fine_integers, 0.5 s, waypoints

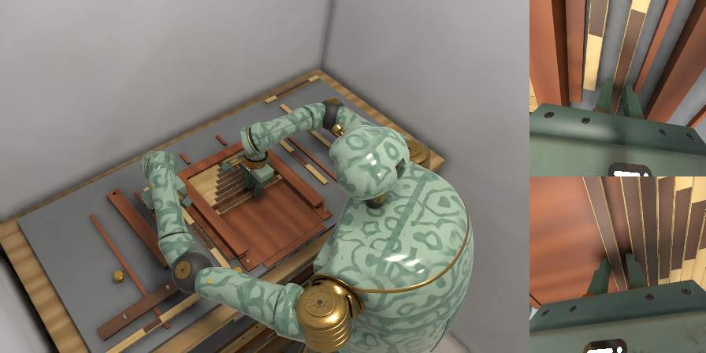R 486 -113 40, -1 1 -100, 94 -35 -1, 28. L 643 96 30, 0 0 -100, 34 94 0, 17. Base. Camera 41 663 1137, 31 -58 -76, -85 -52 5
48593,-11324,4000,-25698,-17885,57,2799,64284,9571,3004,5470,30893,-5,1705,0,0,0

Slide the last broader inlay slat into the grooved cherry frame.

48880,-11418,5018,-25729,-18059,-47,2163,64229,9576,3929,5474,30890,16,1298,8,-24,8
